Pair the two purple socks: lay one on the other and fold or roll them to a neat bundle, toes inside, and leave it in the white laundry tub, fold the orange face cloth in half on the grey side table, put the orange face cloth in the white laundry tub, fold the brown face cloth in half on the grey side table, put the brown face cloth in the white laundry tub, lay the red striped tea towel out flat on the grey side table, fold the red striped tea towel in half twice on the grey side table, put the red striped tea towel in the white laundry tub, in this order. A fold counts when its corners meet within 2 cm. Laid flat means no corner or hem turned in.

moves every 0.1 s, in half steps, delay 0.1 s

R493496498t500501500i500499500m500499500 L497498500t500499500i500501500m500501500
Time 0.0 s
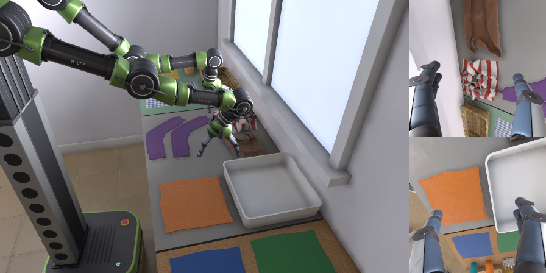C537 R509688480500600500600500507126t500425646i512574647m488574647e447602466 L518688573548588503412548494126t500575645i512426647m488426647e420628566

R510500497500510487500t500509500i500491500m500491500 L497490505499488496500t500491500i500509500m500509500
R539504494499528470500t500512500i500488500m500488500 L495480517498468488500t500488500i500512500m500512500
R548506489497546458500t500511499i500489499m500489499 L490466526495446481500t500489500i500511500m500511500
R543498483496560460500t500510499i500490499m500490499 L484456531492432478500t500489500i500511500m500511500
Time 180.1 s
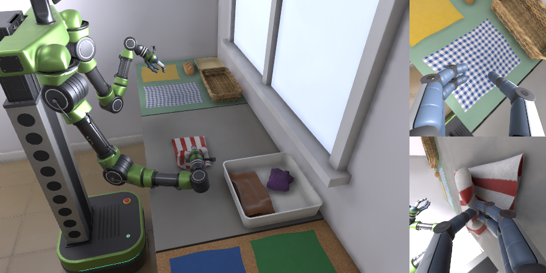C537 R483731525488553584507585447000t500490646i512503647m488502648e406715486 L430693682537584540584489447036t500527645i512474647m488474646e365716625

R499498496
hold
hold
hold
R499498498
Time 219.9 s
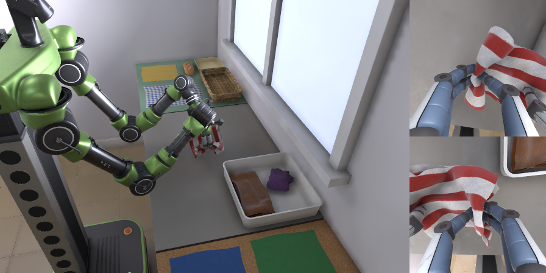C537 R500708516513599510521507402001t500490647i512508648m488509648e433704461 L495708546522597503540494409000t500507646i512490647m488490647e407709551

R596486381501498489500 L595486379495506509500
R595488382501498492500 L593488383495504507500
R593496386499498493500 L590494386495504504500
R590500391501498494500 L587500391497502503500
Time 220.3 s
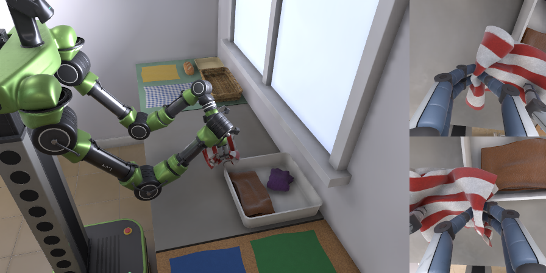C537 R517706496518598512523507403001t500490647i512508648m488509648e440701453 L511706526516599500538494408000t500507646i512490647m488490647e421700544

R586508394 L585508395498500501500
R583512396500498497500 L582512398
R583514399499498498500 L580514399500498497500
R580516402 L577516401499498496500
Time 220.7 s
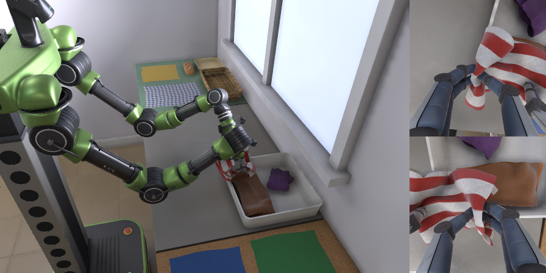C537 R532708478520597512524507403001t500490647i512508648m488509648e448696445 L526708508514599499538494408000t500507646i512490647m488490647e431689535

R575522408498498501500 L573524410501498494500
R565532419498498504500 L564534420501498492500
R552544437498498510500 L549548440504498489500
R536554458496500514500 L533558458503498487500
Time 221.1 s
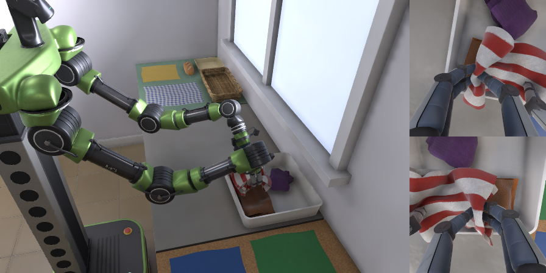C537 R543712465518598512525507403001t500490647i512508648m488509648e456688438 L537711494516599500538494408000t500507646i512490647m488490647e439678527

R520556476495500517500 L518560478502500490500
R508554488494500515500 L508556491501500492500
R502540496496500514500 L502542499
R500526500 L498530501
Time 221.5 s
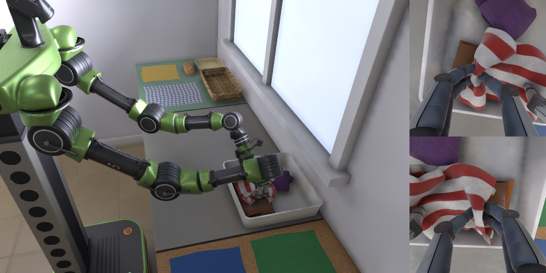C537 R549722459508599510525507403001t500490647i512508648m488509648e462681436 L542722488522598502539493408000t500507646i512490647m488490647e439676524

R498512501498500504500
R497504503498500501500
hold
hold
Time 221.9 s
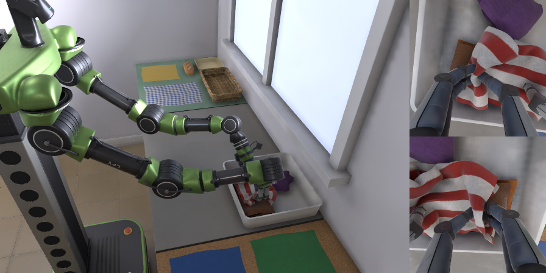C537 R549725459505599509524507403001t500490647i512508648m488509648e464679436 L542725488522597502538493408000t500507646i512490647m488490647e439677524

hold
hold
R497498500
R496498501 L496498501
L494498502
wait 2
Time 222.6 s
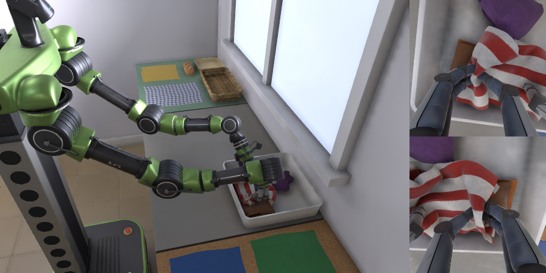C537 R549725459505600508524507403001t500490647i512508648m488509648e463679436 L542725488522597502538493408000t500507646i512490647m488490647e438677524

L497496503
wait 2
R497496503t500516492i500488494m500488494 Lt500485492i500512495m500511495
Rt500504496i500499497m500499497 L497496500t500498496i500502497m500501497
R497494505t500490499i500512499m500511499 Lt500513499i500490499m500490499
R497494505t500485499i500515499m500515499 L497494497t500518500i500486500m500486500
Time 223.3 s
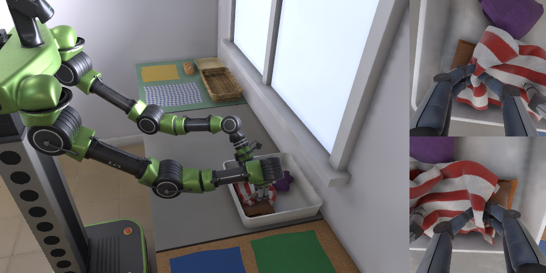C537 R549725459505600508524507403002t500490645i512509647m488510647e463679436 L542725488522597502538493408001t500508645i512490646m488489646e438678524

R495488504499502498500t500483500i500516500m500514500 L496490498500500503500t500518501i500486501m500486501
R494482502497504497500t500492500i500508500m500508500 L496480498501500504500t500509500i500492500m500493500
R490460500497510493500m500503500 L493460501503500507500i500497500m500498500
R484440500494518489500t500495500i500504500m500505500 L487438500505498509500t500504500i500496500m500497500
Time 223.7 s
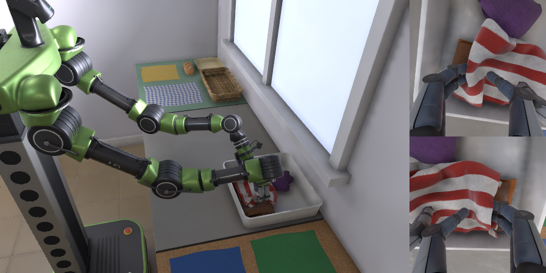C537 R548723459506600508523506403032t500475645i512524646m488524646e463680436 L542723488521598502539494408032t500524645i512476647m488476646e439676524

R469428494495524484500t500491500i500506500m500506500 L468426505506496511500t500509500i500494500m500494500
R450428486495528481500t500490500 L444426514506496508500t500510500i500494500m500494500
R420442477501528479500t500492500 L412440525507494505500t500509500
R397456468504528479500t500495500 L384454538506492501500t500506500
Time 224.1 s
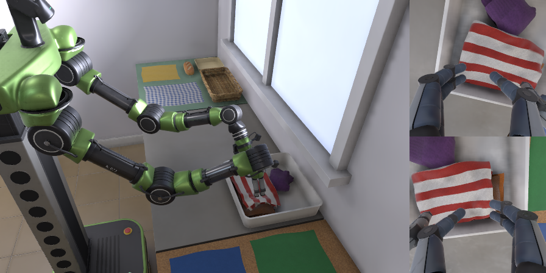C537 R544712457516599504510502401045t500467645i512529646m488529646e457687436 L537712489516599505540498409045t500532645i512470647m488471647e439676523

R380466461508528478500t500501500 L363468547504490499500t500500501
R374470458509526480500t500503500 L354472552503490497500t500497500
R372474457512526480500 L352474553503490497500
R376476459510524481500 L358476551503490497500
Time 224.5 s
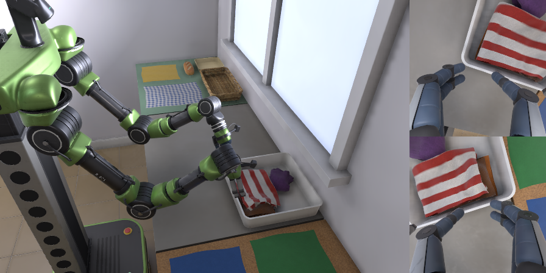C537 R525706451529595505495507400046t500467645i512530646m488530646e440703434 L515706496518598508545499411047t500533646i512469647m488470647e427692526

R398480467509520485500 L382480542t500499500
R424484476506516488500 L410486532503494500500
R456490487 L447492520
R478496495
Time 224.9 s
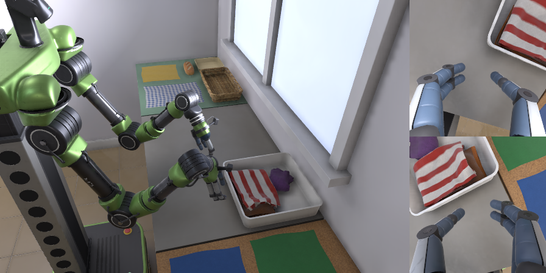C537 R509703445539592506485512402045t500468645i512530646m488530646e424712431 L497703503519598510549499413046t500532645i512469647m488470647e414703529

hold
hold
hold
R497498500
R506510479510500502500i500501500m500501500
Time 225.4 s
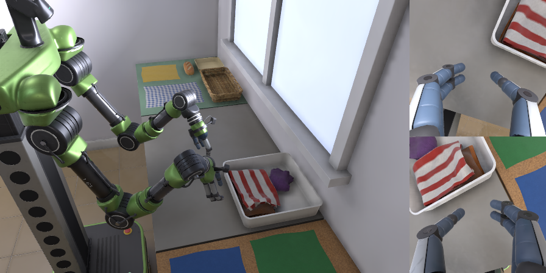C537 R508703445539592505484513402045t500468645i512530646m488530646e421714431 L495703504518598510549500413046t500532645i512469647m488470647e413704530

R524530444525500508500
R542548409540498514500
R551558389548498518500
R552560386549498519500
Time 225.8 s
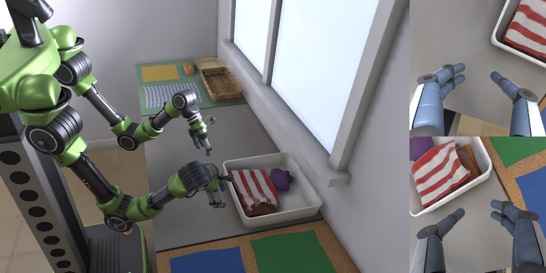C537 R511707438535592515484522404046t500468645i512531646m488531646e422713427 L495703504518598510549500413046t500532645i512469647m488470647e413704530

R547558393548500518500
R538548410540500514500
R528536433530500509500
R517522458518500506500
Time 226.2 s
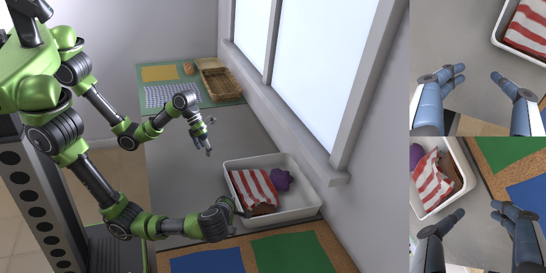C537 R520717420525588541481546414046t500468645i512531646m488531646e429708415 L495703504518598510549500413046t500532645i512469647m488470647e413704530

hold
R502502493
hold
hold
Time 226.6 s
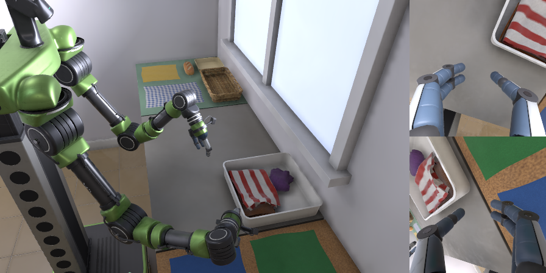C537 R522720415523584549479553418046t500468645i512531646m488531646e431705411 L495703504518598510549500413046t500532645i512469647m488470647e413704530

hold
hold
hold
R498498504
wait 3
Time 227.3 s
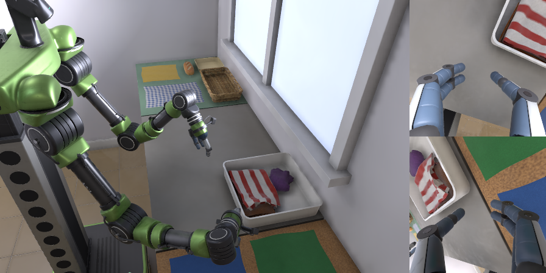C537 R522720415523585548479552417046t500468645i512531646m488531646e431705412 L495703504518598510549500413046t500532645i512469647m488470647e413704530

hold
hold
hold
hold
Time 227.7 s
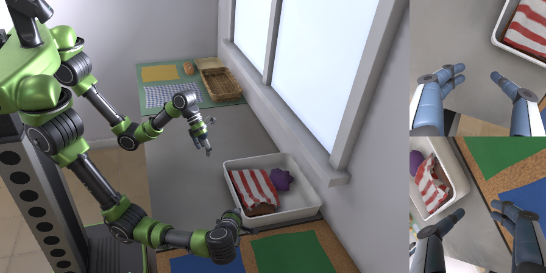C537 R522720415523585548479552417046t500468645i512531646m488531646e431705412 L495703504518598510549500413046t500532645i512469647m488470647e413704530

hold
hold
hold
hold
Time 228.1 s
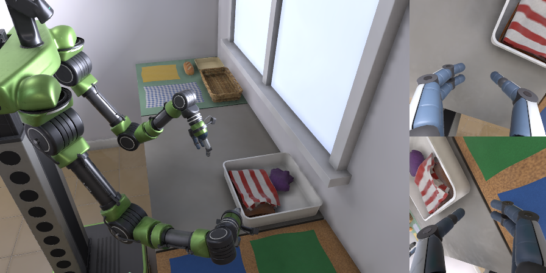C537 R522720415523585548479552417046t500468645i512531646m488531646e431705412 L495703504518598510549500413046t500532645i512469647m488470647e413704530

done
